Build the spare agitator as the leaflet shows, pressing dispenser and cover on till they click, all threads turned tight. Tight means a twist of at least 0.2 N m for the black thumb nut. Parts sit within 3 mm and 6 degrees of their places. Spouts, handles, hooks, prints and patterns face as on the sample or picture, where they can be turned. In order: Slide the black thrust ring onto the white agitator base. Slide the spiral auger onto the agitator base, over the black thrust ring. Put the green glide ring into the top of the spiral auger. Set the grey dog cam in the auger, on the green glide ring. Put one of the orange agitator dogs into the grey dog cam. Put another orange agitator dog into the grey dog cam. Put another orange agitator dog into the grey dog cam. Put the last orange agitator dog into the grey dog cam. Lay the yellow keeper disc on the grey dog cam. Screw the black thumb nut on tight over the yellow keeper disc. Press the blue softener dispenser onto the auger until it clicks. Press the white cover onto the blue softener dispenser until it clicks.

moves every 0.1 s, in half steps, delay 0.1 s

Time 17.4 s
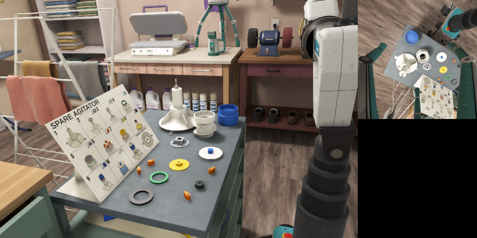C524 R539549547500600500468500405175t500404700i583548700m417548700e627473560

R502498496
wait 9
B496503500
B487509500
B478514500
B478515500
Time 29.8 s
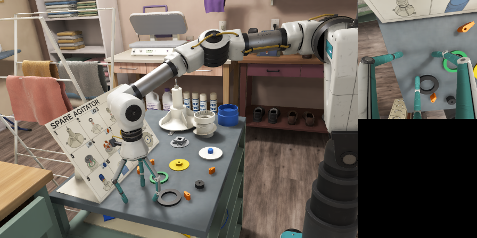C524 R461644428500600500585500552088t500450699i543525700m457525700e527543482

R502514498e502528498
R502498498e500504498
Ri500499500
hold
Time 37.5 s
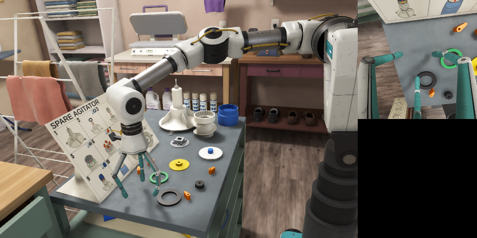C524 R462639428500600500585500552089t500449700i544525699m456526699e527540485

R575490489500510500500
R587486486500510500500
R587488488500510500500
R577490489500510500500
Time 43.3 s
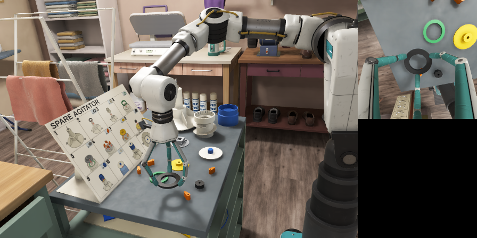C524 R483631431499600500590501545070t500461699i537522699m464522700e529526502

R509440631
R509440635e551462608
R509440635
R509440635
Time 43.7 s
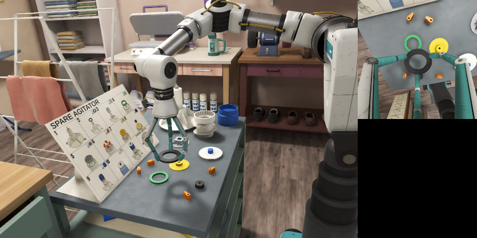C524 R484620455500600499590500545070t500461699i537522699m464522700e539517524

R509442633
R509442635
R509442635
R509440635e569478577
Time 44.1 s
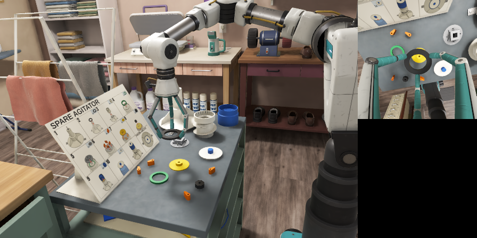C524 R486612474500600499589500545070t500461699i537522699m464522700e546514536

R509442633
R509440633
R509442635
R509440635
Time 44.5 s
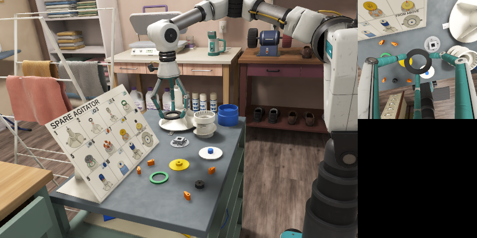C524 R487602499500600499589500545070t500461699i537522699m464522700e561510551

R509442635
R507440633e557494542
R509442635e552494535
R509442635e550494531
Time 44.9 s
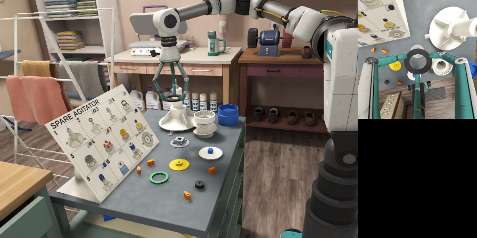C524 R488593522500600499589500545070t500461699i537522699m464522700e571509558

R509444635e544496527
R509446633
R508450627t500506500m508494499
R508458619
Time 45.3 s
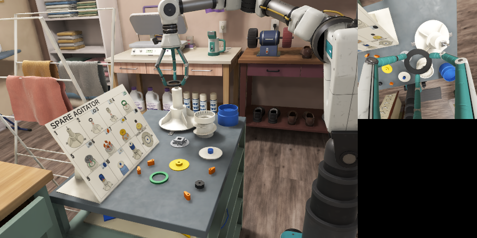C524 R489584544500600499589500545070t500461699i537522699m464522700e578509562

R508476599
R507496577
R507522549
R504544526
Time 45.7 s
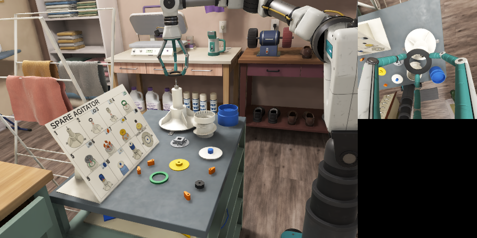C524 R490581560500600499590500545070t500461700i537521699m464521700e580510564

R501562512
R502570502502500500500
R502560498
R502544496
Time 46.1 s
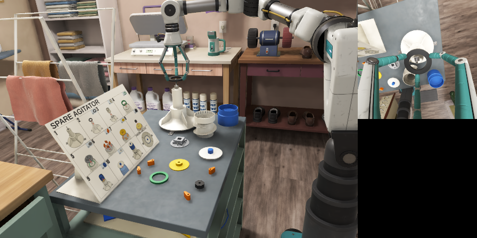C524 R490589563501600500589500545070t500461700i537521699m464521700e580514565

R502524496
hold
hold
hold
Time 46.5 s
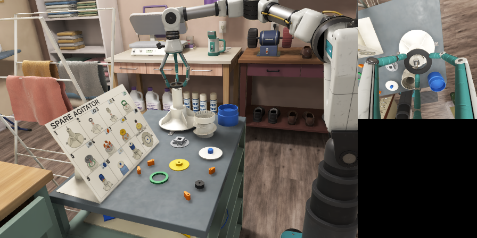C524 R491595563501600500589500545070t500461700i537521699m464521700e580516566

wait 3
R500496496
hold
hold
R501504492
R501512490
R503520490
R503526492e498512502
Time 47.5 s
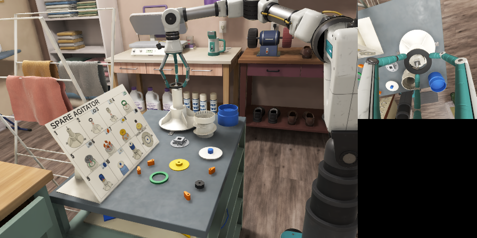C524 R490596562500600500589500545070t500461700i537521699m464521700e580516566

R502540496e496518504
R502556496e494520502
R500574496
R500584496
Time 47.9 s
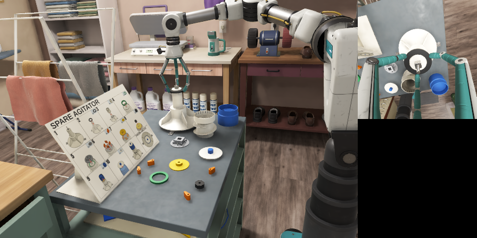C524 R490604562501600500589500545070t500461700i537521699m464521700e579519566

R502586498
R502578498500500502500
R502558498
R502538496
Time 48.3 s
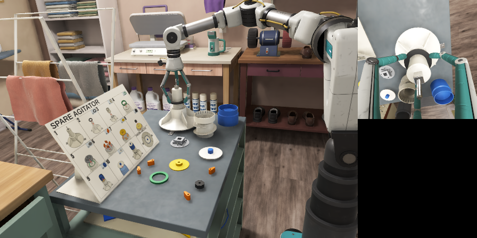C524 R490616562501600500589499545070t500461700i537522699m464521700e578524567

hold
R502506496
hold
hold
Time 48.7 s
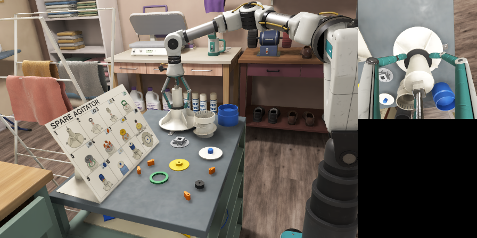C524 R490621561500600500589500545070t500461700i537522699m464521700e578526567

hold
Rt500503499i496497499m504497499
Rt500499500i500500501m500500501
Ri501501500m499500500
Rt500499500i501501500m499501500
Rt500498500i502501500m498501500
Rt500497500i502501500m498501500
Rt500491500i506503500m494503500
Rt500493500i504502500m496502500
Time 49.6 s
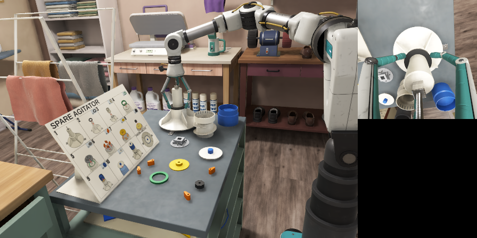C524 R490621561500600500589500545076t500457700i539523700m461523700e578526567

hold
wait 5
R500492498
R500484498
R500470498
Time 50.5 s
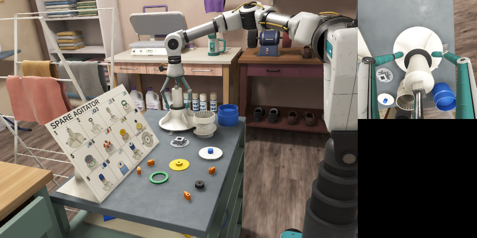C524 R490621561500600500589500545086t500451700i543525700m457525700e578526567

R502452498
R502428496
R502400496
R502380496
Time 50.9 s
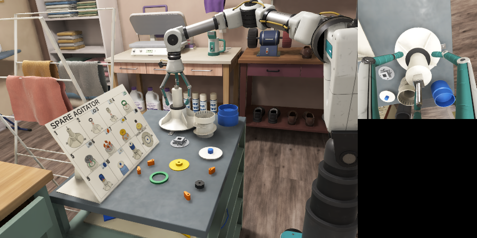C524 R490615562500600500589500545086t500451700i543525700m457525700e578524567

R502366498e507448490
R502370498e503450488
R502384498e499452486
R500408496e497466488
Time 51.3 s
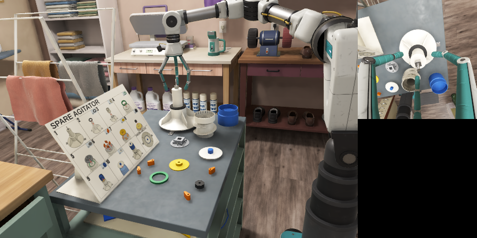C524 R490593562499600500590500545086t500451700i543525700m457525700e580514566

R500434496
R502458496
hold
hold
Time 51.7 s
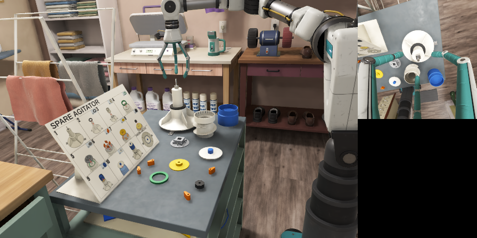C524 R490583561500600500589500545086t500451700i543525700m457525700e580510565

hold
hold
R507494490t500498500i501501500m498501500
R515490483t500497500i502501500
R532484464t500496500i503502500m497502500
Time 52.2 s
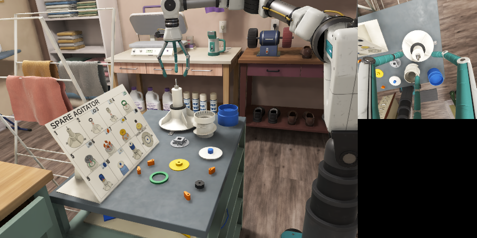C524 R491582561500600500590500545088t500449700i544525700m456525700e581510565

R549482449
R567492432t500495500i505503500m495503500
R575506423t500497500i503501500m497502500
R577532419t500493500i506503500m493504500
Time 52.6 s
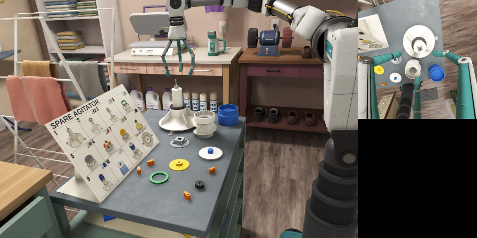C524 R497580555499600500589500545096t500445700i547527700m453527700e586509567

R575554423i505503500
R569582428e535526520
R562602436
R554614443
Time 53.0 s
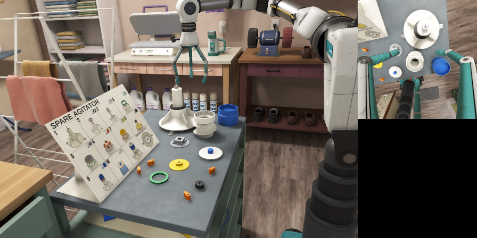C524 R510590541499600501590500545110t500439700i553531700m447531700e595512571

R547616449
R539606458
R532590466e499532508
R524564474e498520504
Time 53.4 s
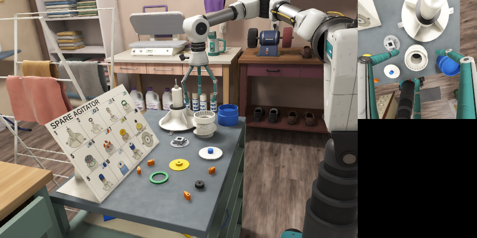C524 R517609534500600500589500545110t500439700i553531700m447531700e595518573

R517542483
R511522489
hold
hold
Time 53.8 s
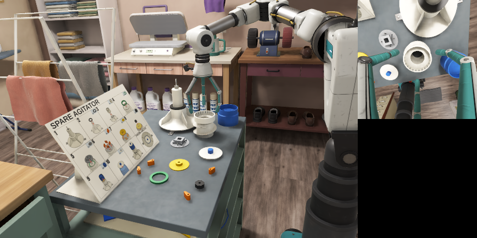C524 R520616531500600500589500545110t500439700i553531700m447531700e595519573

hold
hold
R500508498
R502520498
R502534498
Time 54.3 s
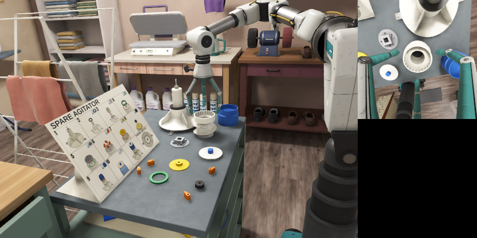C524 R520617531500600500589500545110t500439700i553531700m447531700e595520573

R502542498
R500538498
R500528498
hold
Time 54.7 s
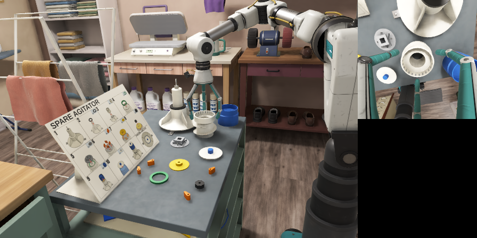C524 R520624531500600500589500545110t500439700i553531700m447531700e593523573

hold
R500500498
Rt500502500i498499500m501499500
Rt500504500i496498500m503498500
Rt500504500
